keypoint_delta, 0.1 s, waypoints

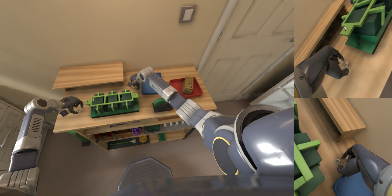R -82 669 546, 0 100 0, -62 0 79, 17, tips 15 25 124, 16 69 125, 6 44 75, -10 40 66, -21 39 60. L -437 669 359, 0 100 0, -37 0 -93, 18, tips 15 -24 124, 15 -70 125, 7 -43 75, -10 -40 66, -22 -39 60. Base. Head -16 56. Camera 694, 0 83 56, 100 0 0

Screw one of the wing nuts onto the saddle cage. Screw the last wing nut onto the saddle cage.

R501505499497501505502500498t500502500i500497500m500499500r500500500l500500499 L500505500502501504499500495t500498500i500503500m500500500r500500500l500500500 B500500500 E503499
